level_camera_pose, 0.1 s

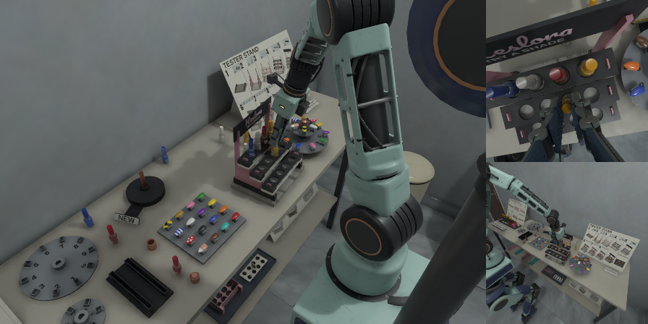R 100 638 858, -19 97 13, 56 0 83, 13. Base. Camera 796, 0 65 76, 100 0 0
R525660465481597513556500583013 B500500500

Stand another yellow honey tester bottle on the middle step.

R525661465481597513556500583008
